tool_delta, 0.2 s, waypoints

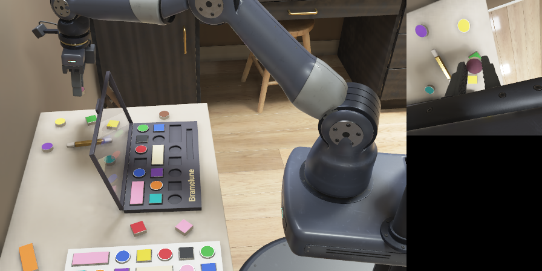R -312 677 1002, -10 99 -1, -8 0 100, 26. Base. Camera 781, -1 64 77, 100 1 0

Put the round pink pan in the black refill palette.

R451513482500499499495
